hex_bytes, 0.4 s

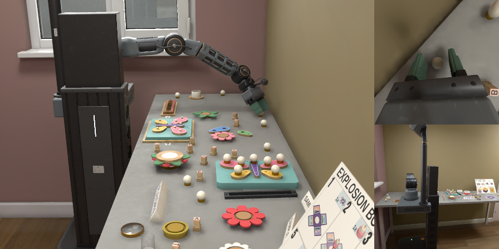R 332 575 2015, 48 79 -38, -61 0 -79, 49. Base. Camera 612, -1 30 95, 100 2 0

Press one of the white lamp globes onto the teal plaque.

7BC7FB8568058008027AE800800800
